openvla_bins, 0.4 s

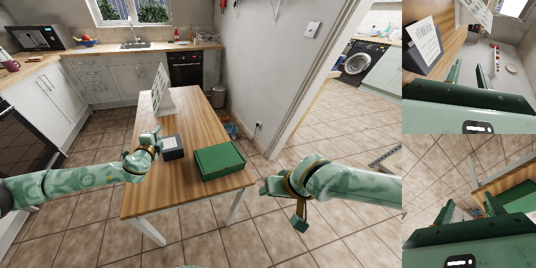R 243 196 444, 3 53 85, -99 -7 8, 70. L -184 -6 588, 9 -54 84, 2 -84 -54, 34. Base. Camera 596, 0 -73 -68

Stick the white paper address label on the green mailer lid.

128 128 128 128 128 128 163 128 128 128 128 128 128 80 121 169 112
